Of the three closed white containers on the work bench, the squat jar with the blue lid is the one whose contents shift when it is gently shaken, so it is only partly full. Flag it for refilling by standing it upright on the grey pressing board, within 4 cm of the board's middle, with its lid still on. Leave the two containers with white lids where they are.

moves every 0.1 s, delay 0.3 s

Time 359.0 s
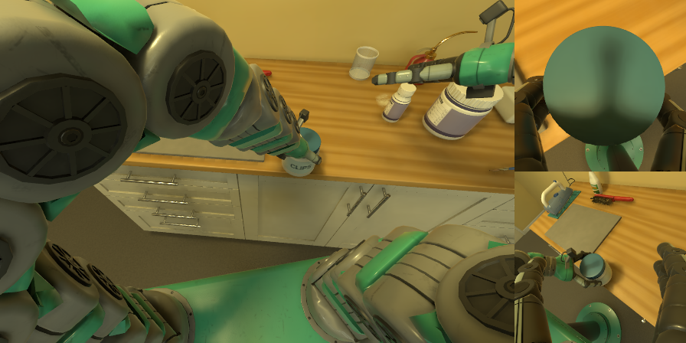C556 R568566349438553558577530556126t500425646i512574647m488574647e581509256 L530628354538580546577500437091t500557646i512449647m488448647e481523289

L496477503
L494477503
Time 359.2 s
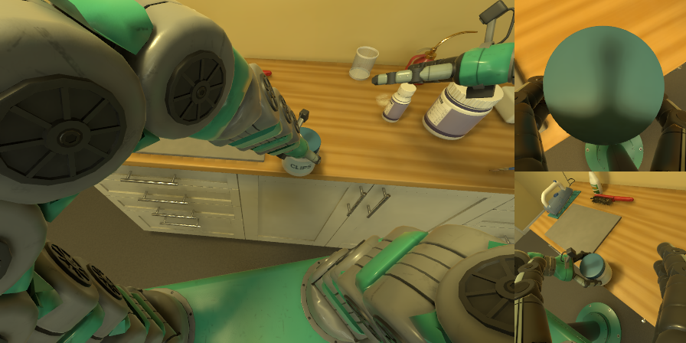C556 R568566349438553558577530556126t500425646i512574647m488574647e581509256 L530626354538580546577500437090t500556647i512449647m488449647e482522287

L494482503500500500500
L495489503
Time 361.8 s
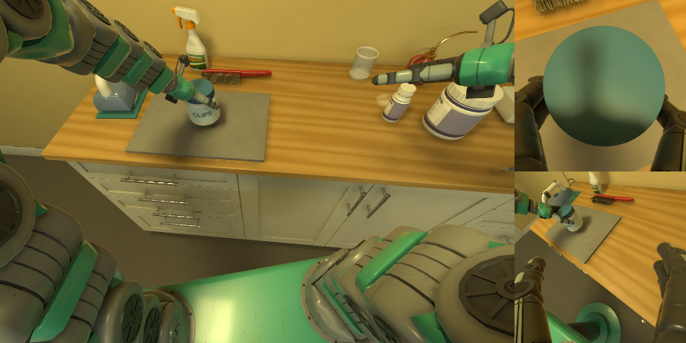C556 R568566348438553558577530556126t500425646i512574647m488574647e581509256 L454621399529580552588499452090t500556646i512449647m488449647e431524316

hold
L501501500
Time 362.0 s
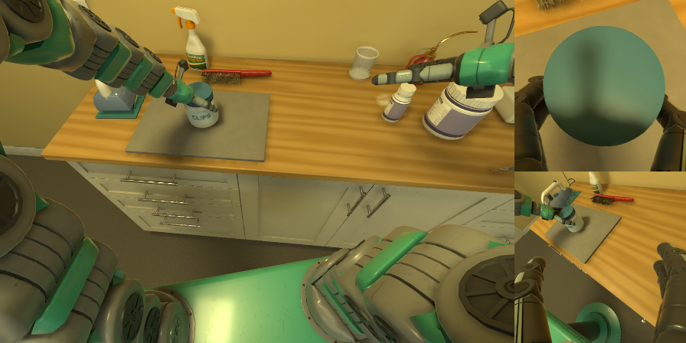C556 R568566349438553558577530556126t500425646i512574647m488574647e581509256 L454624400529580553588500452090t500556646i512449647m488449647e430525317

hold
Lt500478500i500517499m500518499
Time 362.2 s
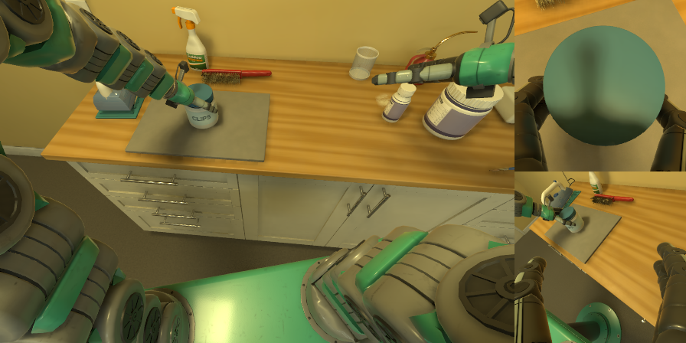C556 R568566349438553558577530556126t500425646i512574647m488574647e581509256 L454624399529580553588500452090t500556646i512449647m488449647e430525317

Lt500492501i500506500m500506500
Lt500501500i500499500m500499500
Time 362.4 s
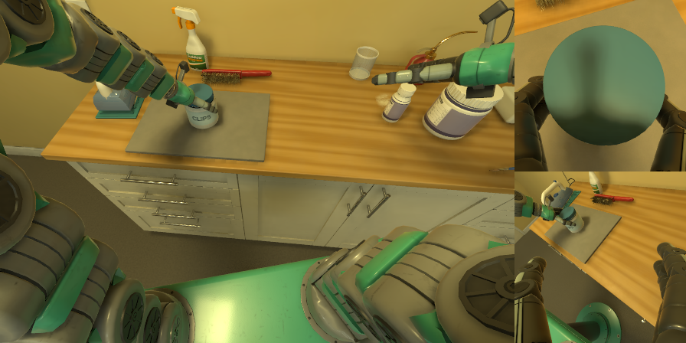C556 R568566349438553558577530556126t500425646i512574647m488574647e581509256 L454624400529580553588500452093t500558646i512448647m488447647e430525317

Lt500501500i500499500m500499500
Lt500502500i500499500m500499500
Lt500502500i500498500m500498500
Lt500505499i500494500m500494500
Lt500508500i500488500m500488500
Li500490500m500491500
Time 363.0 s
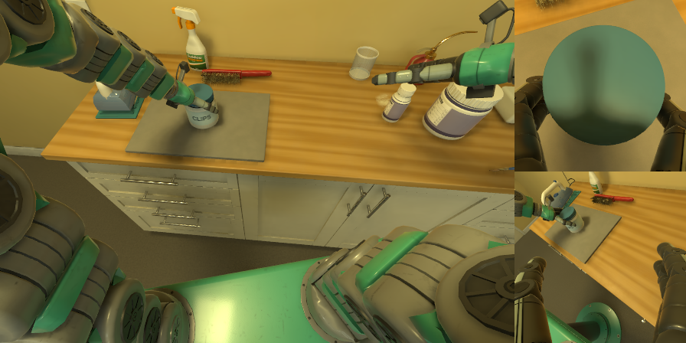C556 R568566349438553558577530556126t500425646i512574647m488574647e581509256 L454625400529580553588500452097t500560646i512446647m488446647e430525317

Lt500503500
hold
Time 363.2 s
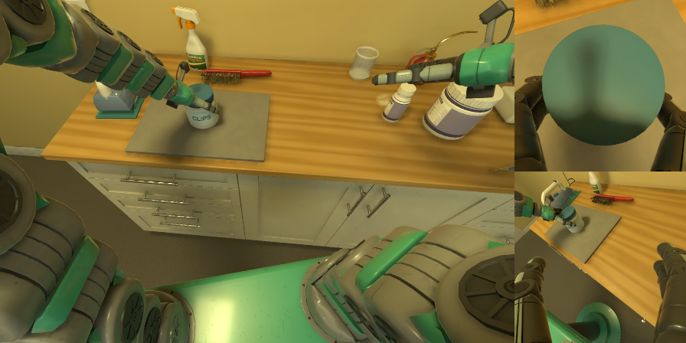C556 R568566349438553558577530556126t500425646i512574647m488574647e581509256 L454625400529580553588500452105t500563645i512441647m488441647e430526317

hold
L499499499
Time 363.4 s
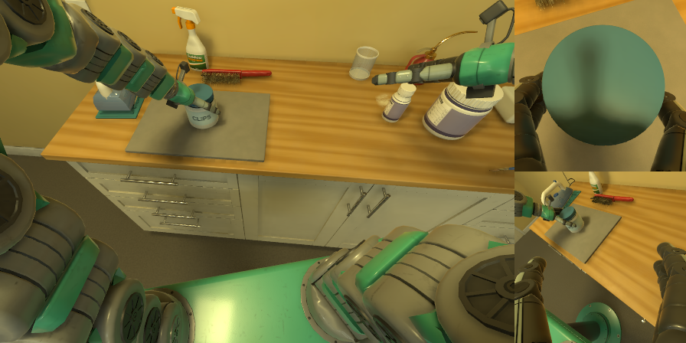C556 R568566349438553558577530556126t500425646i512574647m488574647e581509256 L454625400529580553588500452113t500566645i512436647m488436647e430526317

L498493496
L496485493
L494477489
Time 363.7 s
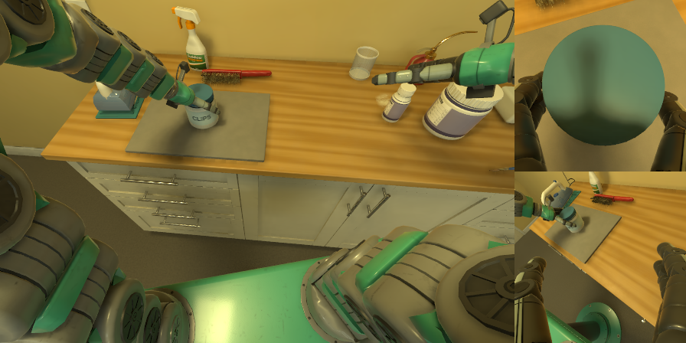C556 R568566349438553558577530556126t500425646i512574647m488574647e581509256 L454624399529580553588500452113t500566645i512436647m488436647e430525317

L492472485
L489466480
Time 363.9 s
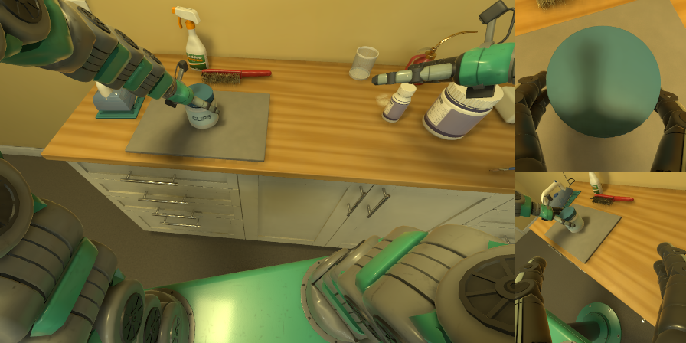C556 R568566349438553558577530556126t500425646i512574647m488574647e581509256 L453621398529580553588500452113t500566645i512436647m488436647e430523314

L487463476
L487467477
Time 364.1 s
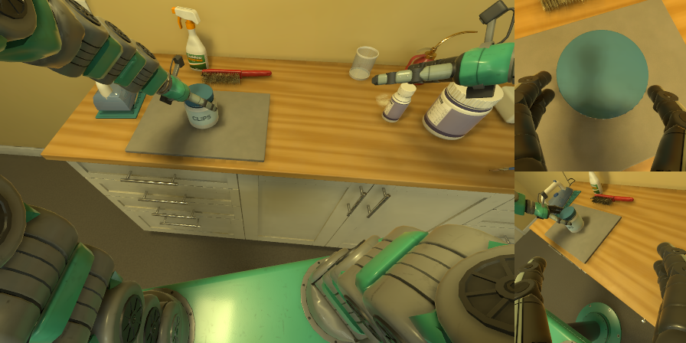C556 R568566349438553558577530556126t500425646i512574647m488574647e581509256 L451613393529580553588500452113t500566645i512436647m488436647e431520309

L489472480
L491479485e506489481
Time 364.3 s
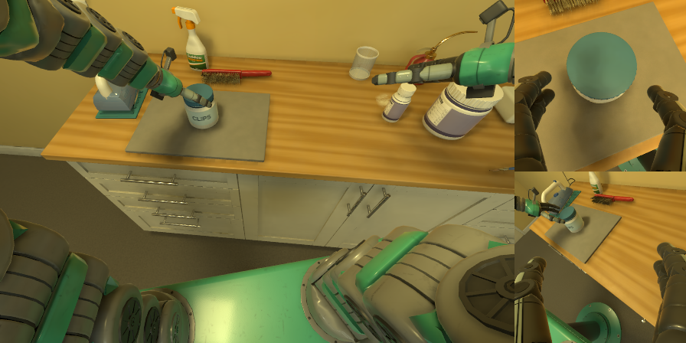C556 R568566349438553558577530556126t500425646i512574647m488574647e581509256 L449607389528580553588500453113t500566645i512435647m488436647e431515301

L494486489e505492487
L497492494
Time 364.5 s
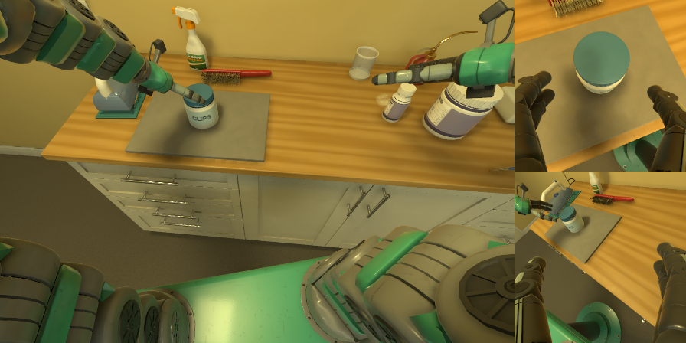C556 R568566349438553558577530556126t500425646i512574647m488574647e581509256 L446601385529580553588500453113t500566645i512435647m488436647e431511295

hold
hold
